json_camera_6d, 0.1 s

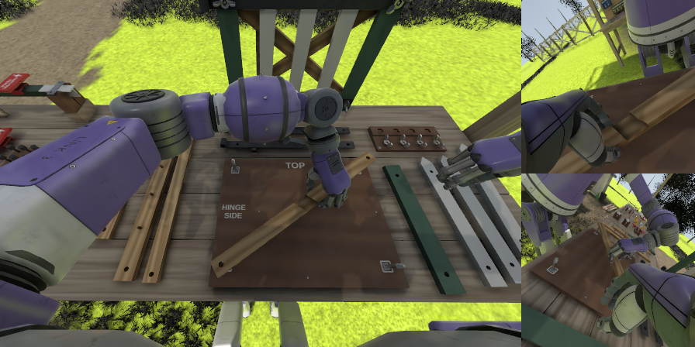R 430 19 380, 0 50 87, -100 -2 2, 20, tips 15 29 125, 24 64 126, 6 65 126, -10 40 66. L 146 56 453, -4 52 85, -54 -73 42, 30, tips 15 -25 124, 20 -70 125, 4 -70 125, -12 -69 122. Base. Head 0 60. Camera 1332, 0 -50 -87
{"right": {"position": [0.430, 0.019, 0.380], "rotation": [-0.030, 0.868, -0.495, -1.000, -0.024, 0.018], "gripper": 0.020, "thumb": [0.015, 0.029, 0.125], "index": [0.024, 0.064, 0.126], "middle": [0.006, 0.065, 0.126], "ring": [-0.010, 0.040, 0.066]}, "left": {"position": [0.146, 0.056, 0.453], "rotation": [-0.841, 0.443, -0.309, -0.539, -0.731, 0.418], "gripper": 0.030, "thumb": [0.015, -0.025, 0.124], "index": [0.020, -0.070, 0.125], "middle": [0.004, -0.070, 0.125], "ring": [-0.012, -0.069, 0.122]}, "base": [0.000, 0.000, 0.000], "head": [0.002, 1.052]}

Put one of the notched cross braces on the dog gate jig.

{"right": {"position": [0.430, 0.019, 0.380], "rotation": [-0.030, 0.868, -0.495, -1.000, -0.024, 0.018], "gripper": 0.021, "thumb": [0.015, 0.029, 0.125], "index": [0.024, 0.065, 0.126], "middle": [0.006, 0.065, 0.126], "ring": [-0.010, 0.040, 0.066]}, "left": {"position": [0.146, 0.060, 0.458], "rotation": [-0.842, 0.443, -0.309, -0.539, -0.731, 0.418], "gripper": 0.016, "thumb": [0.015, -0.054, 0.114], "index": [0.020, -0.053, 0.120], "middle": [0.005, -0.062, 0.122], "ring": [-0.013, -0.065, 0.121]}, "base": [0.000, 0.000, 0.000], "head": [0.002, 1.049]}
